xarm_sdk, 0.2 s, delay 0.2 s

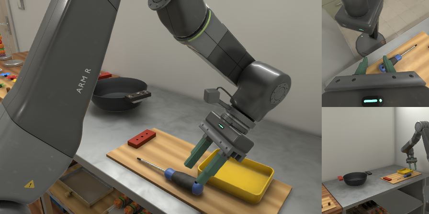R 360 223 960, -58 -21 -79, -38 93 3, 45. Base. Camera 295 -232 1312, -2 91 -41, 100 3 1
arm.set_servo_cartesian([360.1, 223.5, 960.1, 177.8, -38.0, -156.4])
arm.set_gripper_position(346)
base.move(0.0, 0.0, 0.0)

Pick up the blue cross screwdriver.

arm.set_servo_cartesian([367.1, 237.0, 952.1, 169.1, -41.4, -184.3])
base.move(-0.1, 0.1, 0.0)
